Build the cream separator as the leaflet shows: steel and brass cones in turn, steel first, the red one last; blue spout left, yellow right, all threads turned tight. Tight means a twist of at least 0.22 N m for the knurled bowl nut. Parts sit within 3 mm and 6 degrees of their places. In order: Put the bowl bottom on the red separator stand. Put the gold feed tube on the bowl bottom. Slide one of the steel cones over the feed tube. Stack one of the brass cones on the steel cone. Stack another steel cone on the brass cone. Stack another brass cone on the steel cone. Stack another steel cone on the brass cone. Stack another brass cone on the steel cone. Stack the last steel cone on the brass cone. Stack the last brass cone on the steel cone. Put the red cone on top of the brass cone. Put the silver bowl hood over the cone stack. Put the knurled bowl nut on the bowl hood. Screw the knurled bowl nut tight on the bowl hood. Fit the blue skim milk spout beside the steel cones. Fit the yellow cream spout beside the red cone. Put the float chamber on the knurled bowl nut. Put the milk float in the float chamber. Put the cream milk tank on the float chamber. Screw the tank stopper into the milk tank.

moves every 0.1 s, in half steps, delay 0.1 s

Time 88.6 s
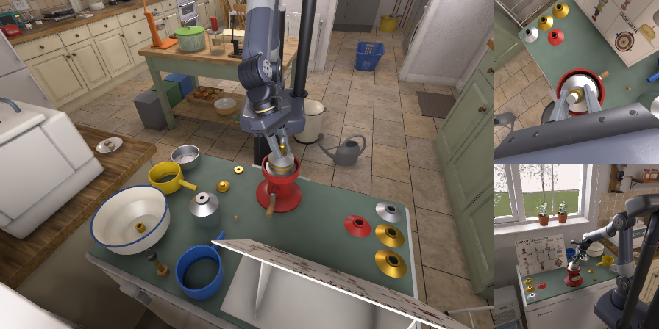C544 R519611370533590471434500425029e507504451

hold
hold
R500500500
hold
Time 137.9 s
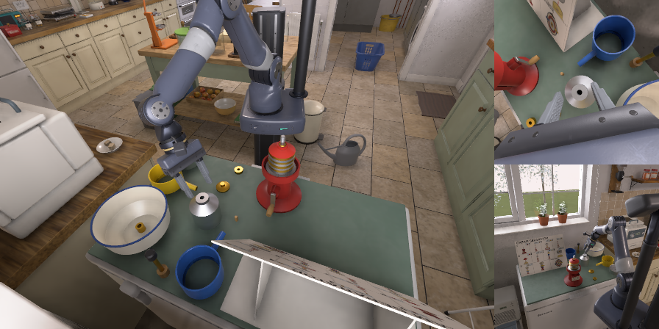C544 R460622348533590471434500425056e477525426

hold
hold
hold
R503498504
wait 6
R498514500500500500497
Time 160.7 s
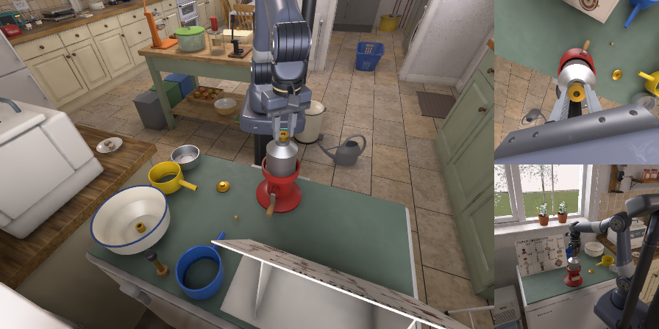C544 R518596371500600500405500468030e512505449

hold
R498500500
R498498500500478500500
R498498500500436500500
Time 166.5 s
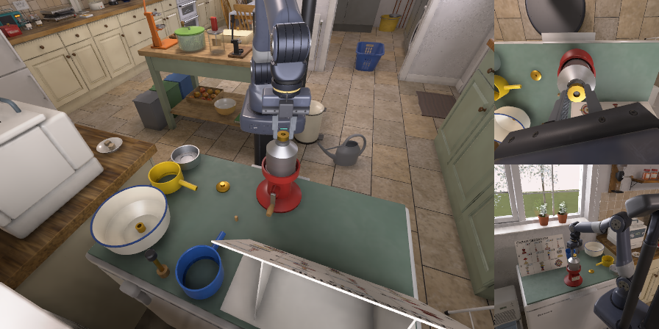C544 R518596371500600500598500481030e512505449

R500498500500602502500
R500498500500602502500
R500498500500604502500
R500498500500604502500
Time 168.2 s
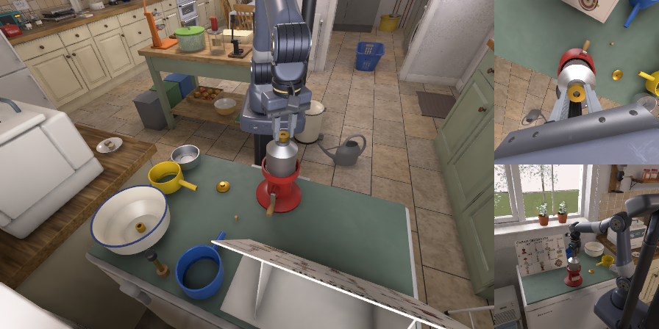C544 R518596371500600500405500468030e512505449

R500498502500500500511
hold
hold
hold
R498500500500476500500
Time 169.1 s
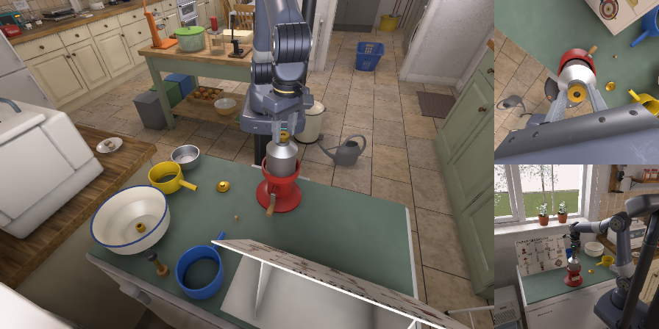C544 R518596371500600500426500432041e512505449

R498500502502398500500
R498500500500396500500
R498500500500396498500
R500498502500398498500
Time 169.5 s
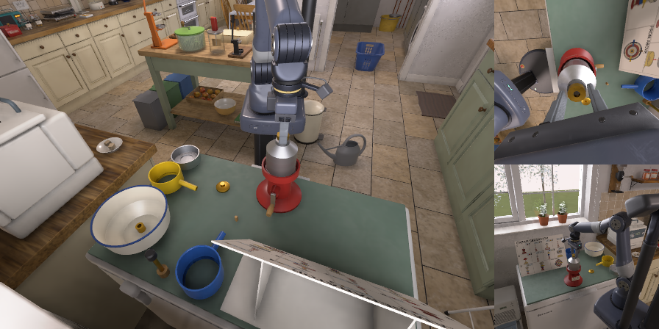C544 R518596371500600500496500400041e512505449

R500498502500396500500
R498498502500394500500
R498500500500398500500
R498500500500400500500
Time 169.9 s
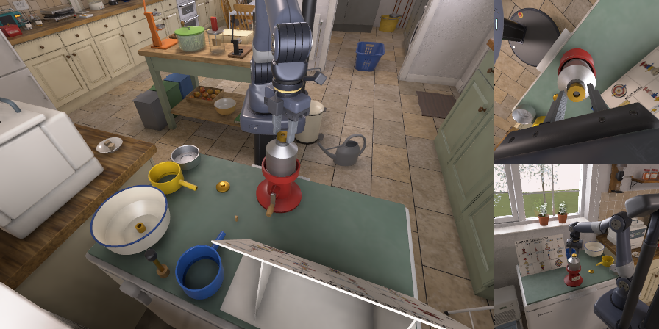C544 R518596371500600500569500427041e512505449

R500500502500398500500
R498498502500396500500
R498498502502396500500
R498498502502398500500
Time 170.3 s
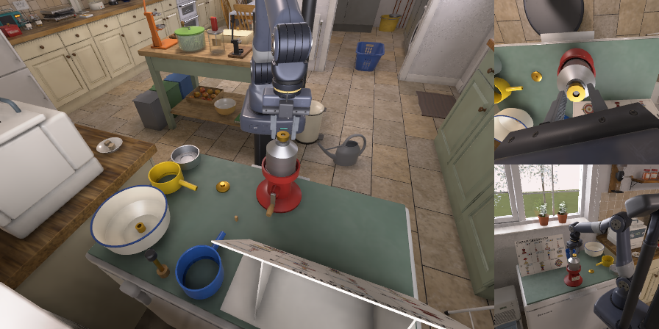C544 R518596371500600500600500497041e512505449

R500500500500400498500
R500500500500396498500
R498500502500398500500
R498498502500398500500
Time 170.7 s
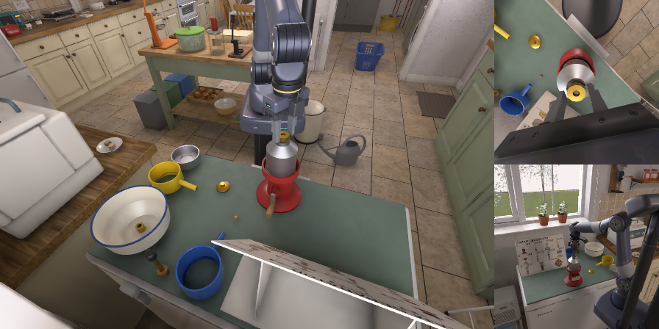C544 R518596371500600500573500568041e512505449

R498498502500398500500
R498498500500398500500
R498500502500396500500
R500500502500396500500
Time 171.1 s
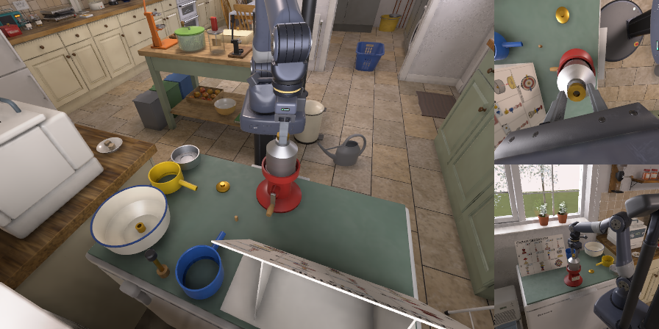C544 R518596371500600500505500600041e512505449

R500498502500396498500
R498498500500398498500
R498500500500398500500
R498500502500420500500
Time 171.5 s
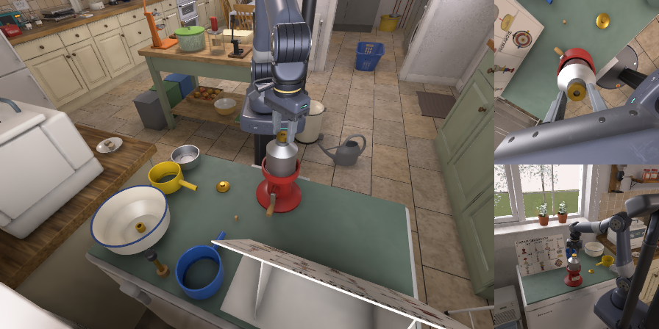C544 R518596371500600500432500573041e512505449

R498498502500462500500
hold
hold
R500500500500500500460
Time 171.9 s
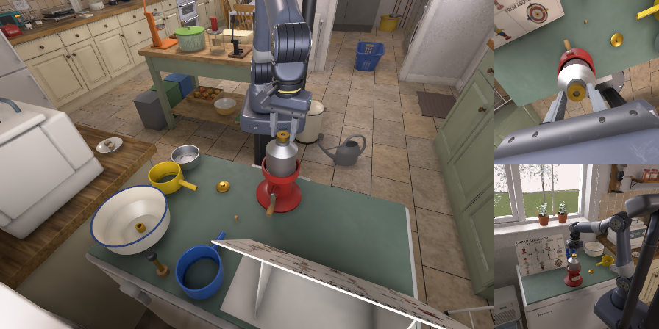C544 R518596371500600500410500544041e512505449

R500500502500500500460
R498500502500500500462
hold
R500498502500508500500
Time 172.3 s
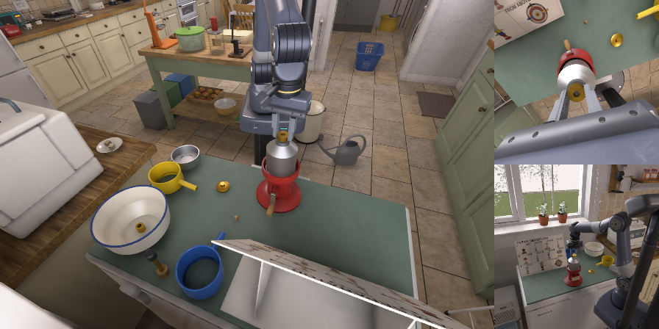C544 R518596371500600500410500544031e512505449

R500498502500544500500
R500498502498582500500
R500498502498600500500
R500498502500604500500
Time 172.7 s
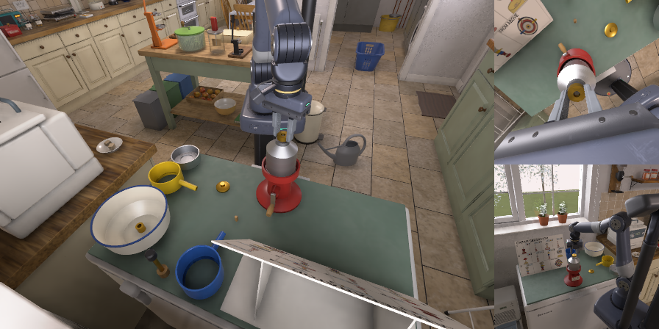C544 R518596371500600500429500570030e512505449

R500498502500604500500
R500498502498602500500
R500498502498604500500
R500498500500604500500
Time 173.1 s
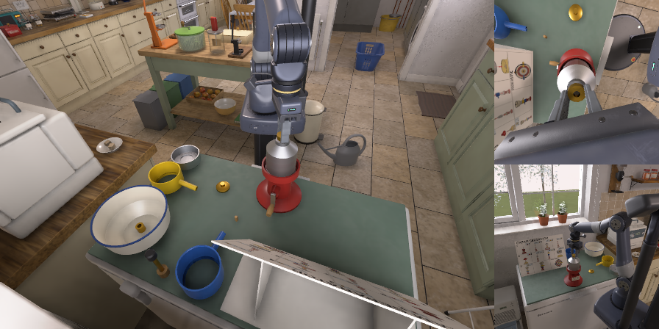C544 R518596371500600500489500599030e512505449

R500498500500604500500
R500498500498604502500
R500498500500604502500
R500498500500604500500
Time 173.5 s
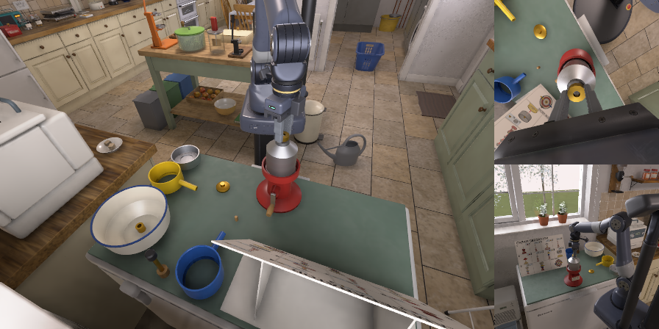C544 R518596371500600500570500571030e512505449

R500498500498604500500
R500498500500604502500
R500498500500604502500
R500498500498602502500
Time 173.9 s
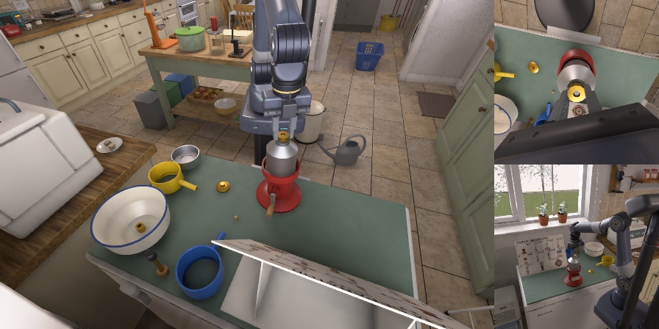C544 R518596371500600500600500500030e512505449

R500498500498602502500
R500498500498602502500
R500498500500602502500
R500498500500604502500
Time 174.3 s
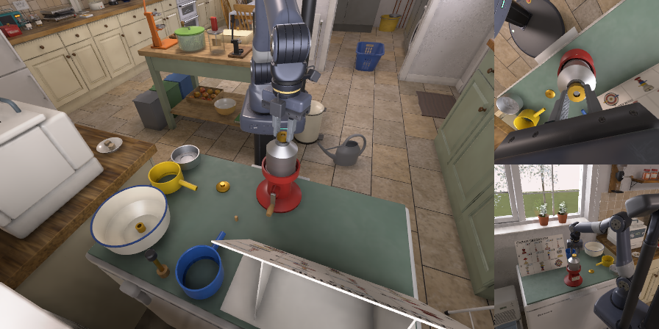C544 R518597371500600500571500430030e512505449

R500498500500604502500
R500498500500602502500
R498498500500604502500
R498498500500606502500
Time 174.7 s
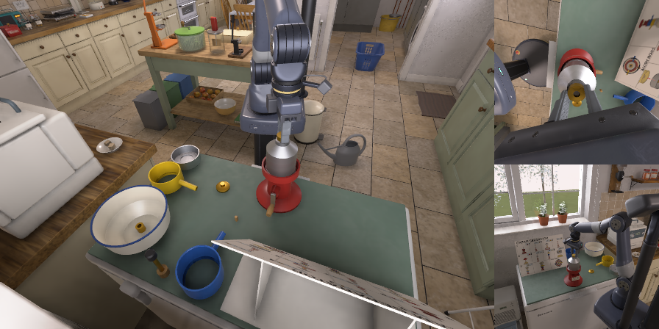C544 R518597371500600500511500401030e512505449

R500498502500604502500
R500498502500602502500
R500498502500600500500
R500498502500596500500
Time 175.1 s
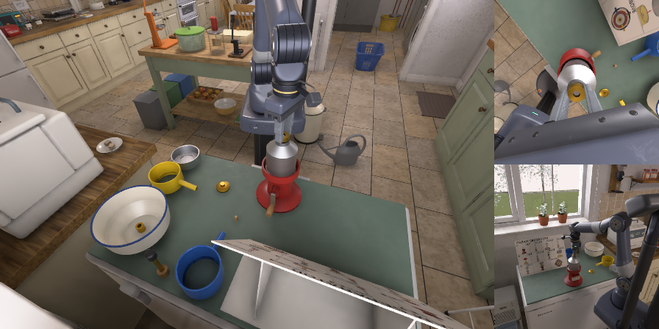C544 R518597371500600500430500429030e512505449

R500498502500562500500
hold
hold
R500498502500500500500
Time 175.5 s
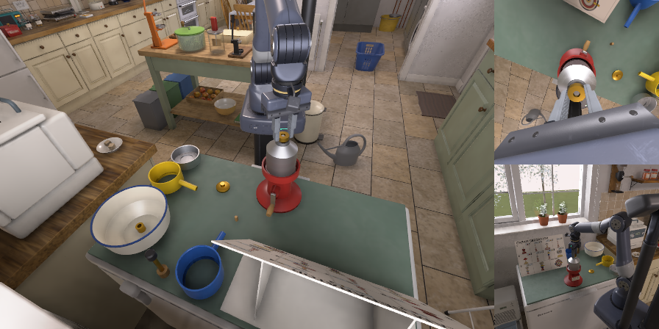C544 R518597371500600500405500468030e512505449

hold
hold
R500498502500500500511
hold
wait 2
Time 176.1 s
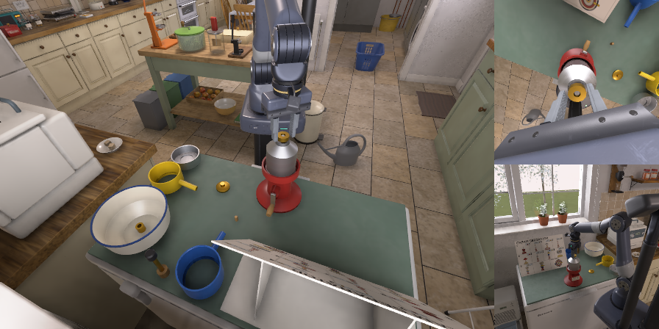C544 R518597371500600500405500468041e512505449

R498500500500476500500
R498500500500434500500
R498500502500406500500
R498498502500398500500
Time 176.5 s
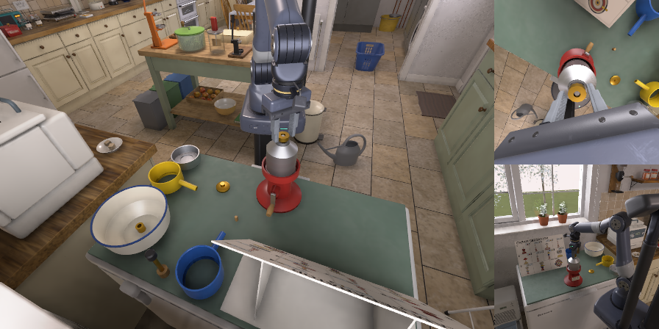C544 R518597371500600500411500455041e512505449

R498498502500396500500
R498498502500396500500
R498500502500396500500
R498500500500398500500
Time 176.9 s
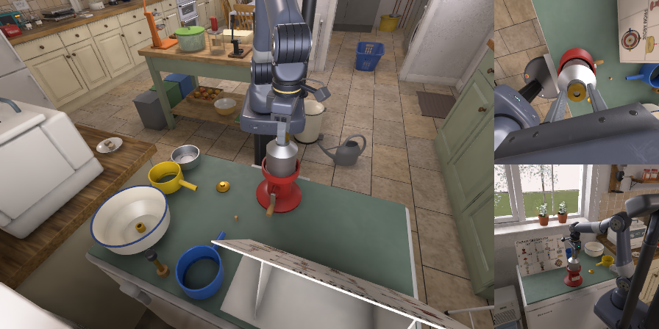C544 R518597371500600500478500403041e512505449

R500500500502396500500
R500498502502398500500
R498498502500398498500
R498498502500398498500
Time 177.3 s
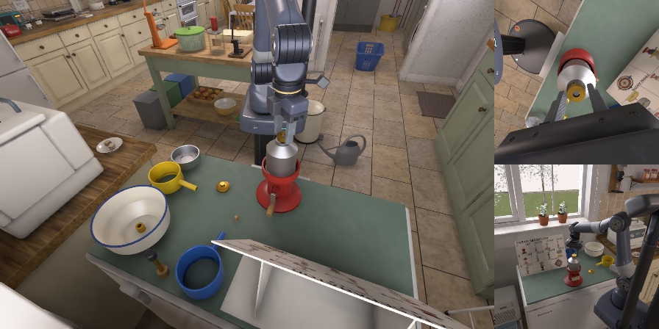C544 R518597371500600500553500415041e512505449

R498500500500398500500
R500500500500398500500
R500500502500398500500
R498498502500398500500
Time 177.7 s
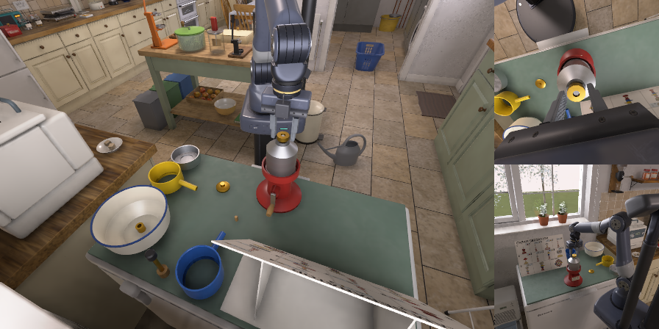C544 R518597371500600500597500477041e512505449

R498498502500396500500
R498498502500398500500
R498500502500398500500
R498500500500396500500
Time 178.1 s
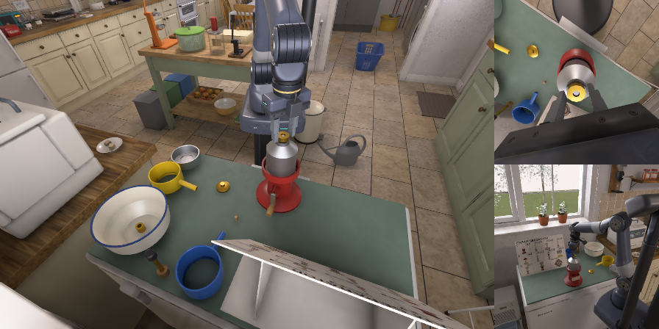C544 R518597371500600500590500544041e512505449

R498500500500396500500
R500498502500396500500
R500498502502398500500
R498498502502398500500
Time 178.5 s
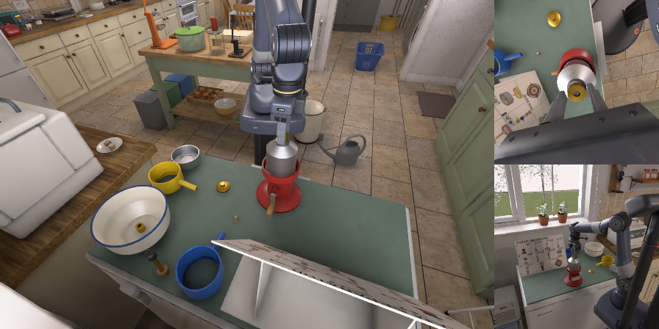C544 R518597371500600500523500597041e512505449

R498500500500396500500
R498500500500398498500
R498500502500398498500
R498498502500396500500
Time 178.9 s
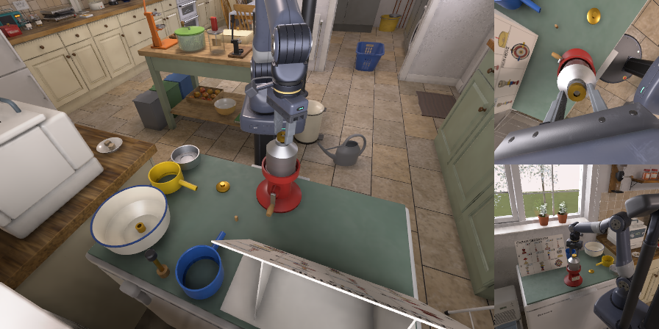C544 R518597371500600500448500585041e512505448

R500498502500420500500
R500498500500462500500
hold
hold
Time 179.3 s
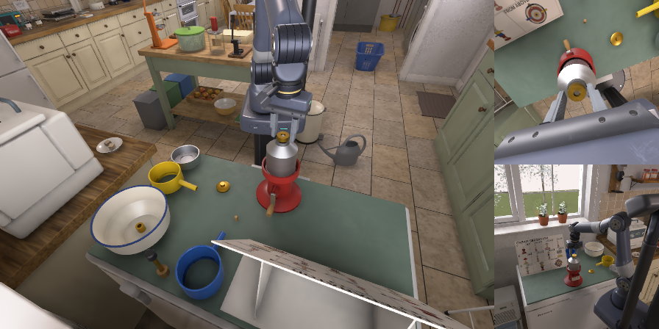C544 R518597371500600500411500545041e512505448

R498500502500500500460
R498500502500500500460
R498500502500500500460
R498498502500500498467
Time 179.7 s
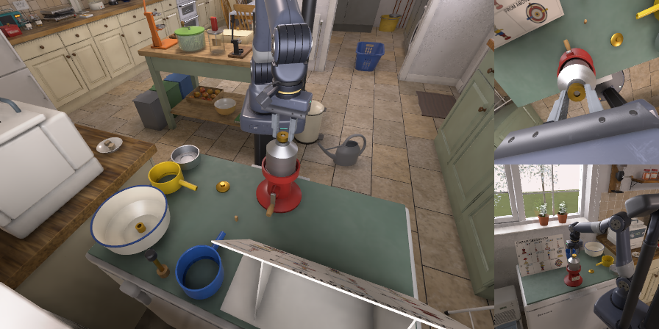C544 R518597371500600501410499544031e512505448

hold
hold
R500498502498508500500
R500500502498544500500
R500500502500582500500
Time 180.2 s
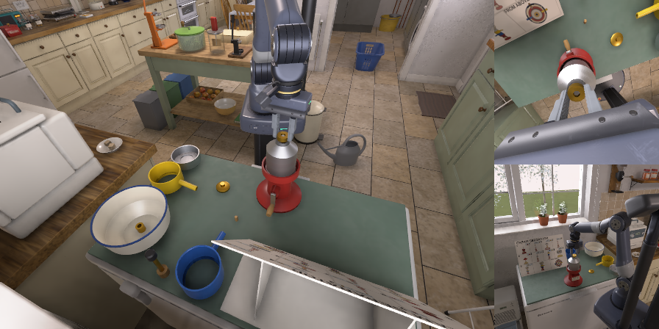C544 R518597371500600500411500546030e512505449

R500500500500598500500
R500500500498602500500
R500500500498606500500
R500500502500604500500
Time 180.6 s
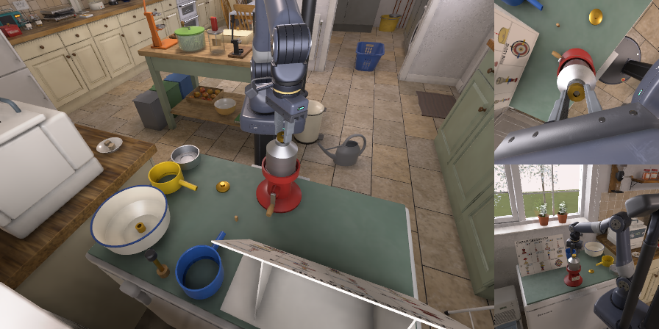C544 R518597371500600500461500592030e512505448

R500500502500602500500
R500500502500602502500
R500500500500602502500
R500500500500602502500
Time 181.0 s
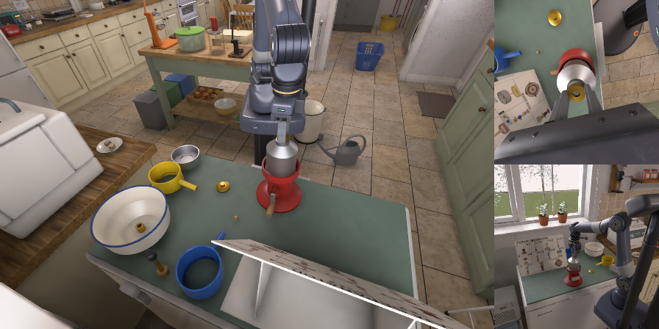C544 R518597371501600500529500596030e512505449

R500500500500604500500
R500500500500604500500
R500500500500604502500
R500500500500604502500
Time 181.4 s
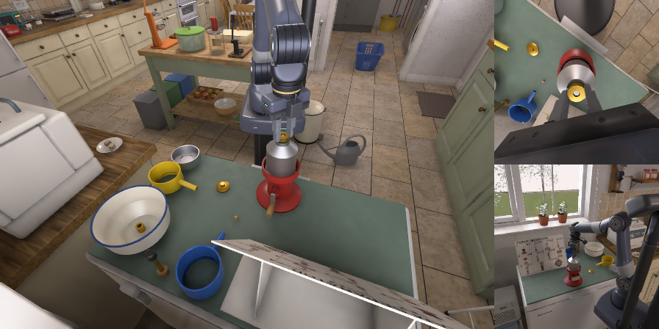C544 R518597371500600500592499539030e512505448

R500500500500604502500
R500500500498604502500
R500498500500602502500
R500498500500604502500
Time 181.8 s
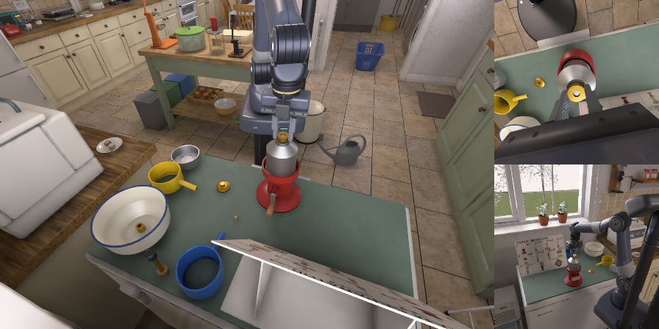C544 R518597371501600500596499471030e512505449

R500498500500604502500
R500498500500602502500
R500498502500602502500
R500498502500604502500
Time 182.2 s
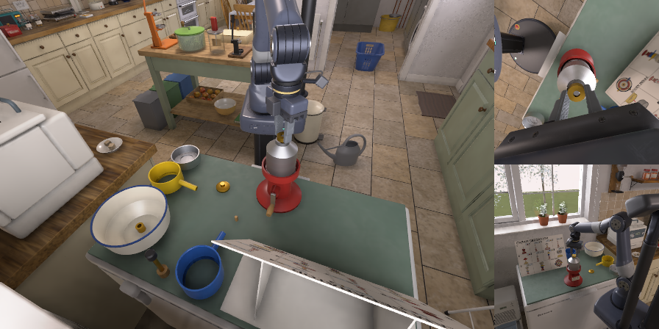C544 R518597371501600500539500408030e512505449

R500498502500602502500
R500498502500602502500
R500498502500604500500
R500498502500604500500
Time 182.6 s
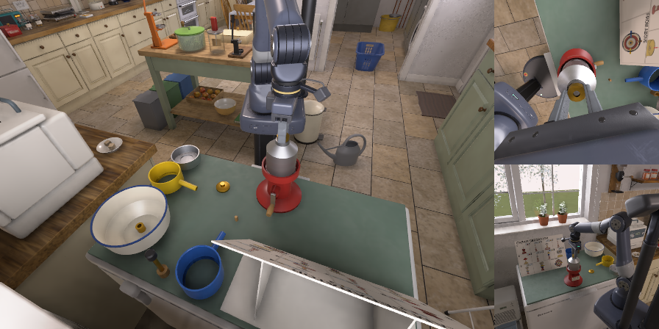C544 R518597371500600500463500407030e512505449

R500498502500604500500
R500498502500596500500
R500498502500560500500
R500498502500520500500
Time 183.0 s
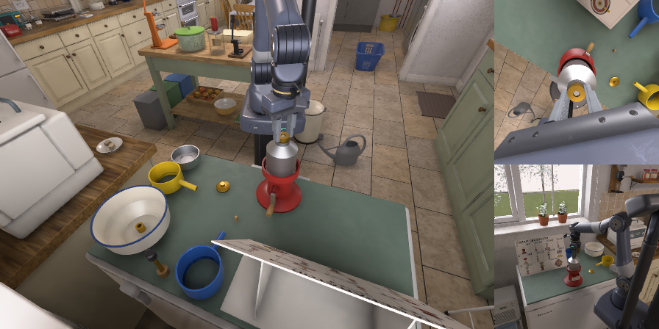C544 R518597371500600500409500460030e512505449

hold
hold
R500498502500500500511
hold
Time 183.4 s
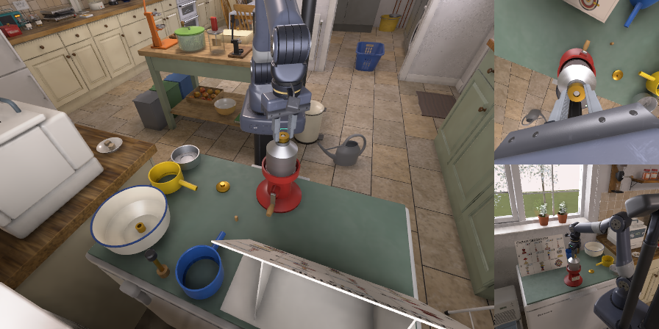C544 R518597371500600500405500468030e512505449

hold
hold
R498500500500492500500
R498500500500456500500
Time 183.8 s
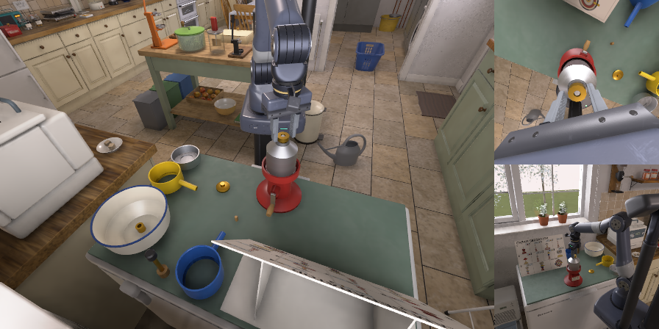C544 R518597371500600500405500468041e512505449

R498500502500416500500
R498498502500400500500
R498498502500398500500
R498500500500398500500
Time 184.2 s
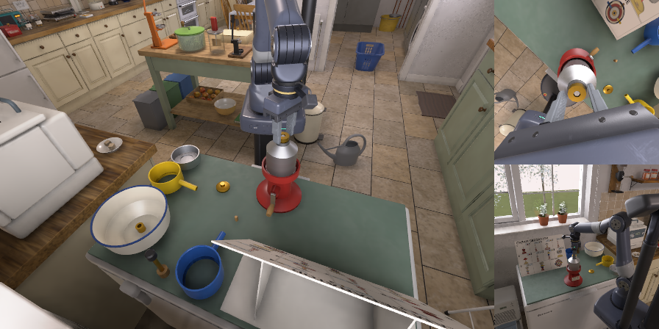C544 R518597371500600500434500425041e512505449

R498500500500398500500
R498498502500398500500
R500498502502398500500
R500500502502396500500
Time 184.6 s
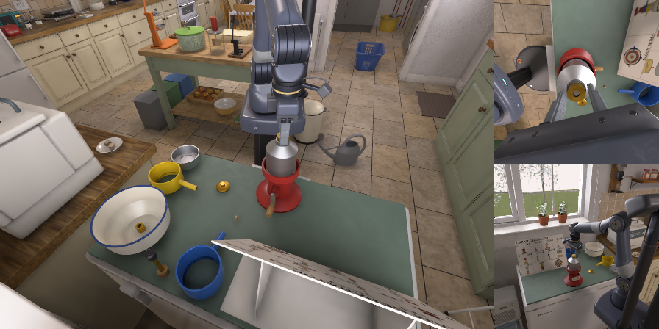C544 R518597371500600500505500400041e512505449

R498500500500396500500
R498498502500398498500
R498498502500396498500
R498500500500396500500
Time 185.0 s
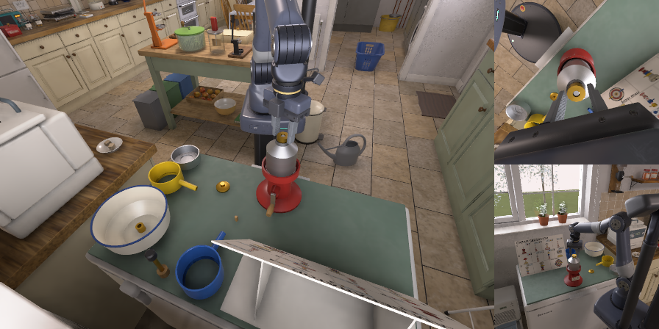C544 R518597371500600500575500433041e512505449

R498500500500396500500
R500498502500398500500
R500498502500398500500
R498500502500398500500
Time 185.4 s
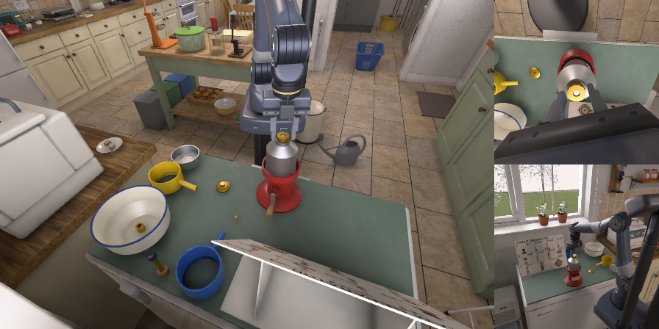C544 R518597371500600500600500506041e512505449

R498500502500398500500
R498498502500396500500
R500498502500396500500
R500500500500396500500
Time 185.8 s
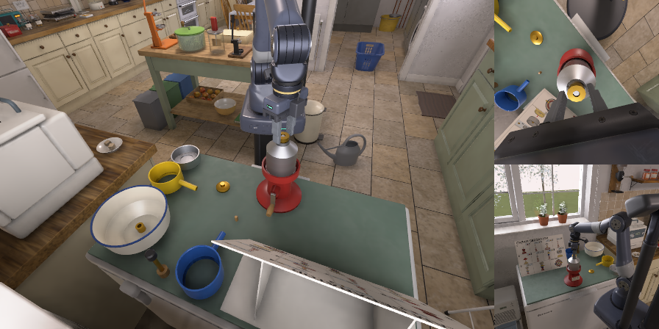C544 R518597371500600500567500574041e512505449

R498500500500396500500
R498498502500398500500
R498498502500398500500
R498500502500396500500
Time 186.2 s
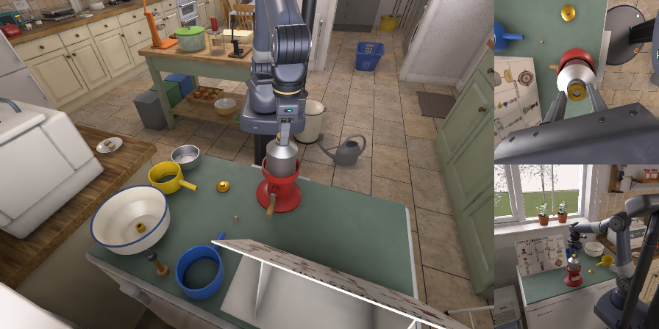C544 R518597371500600500494500600041e512505449

R498500500500398500500
R498498500502396500500
R500498502502404500500
R500500502500442500500
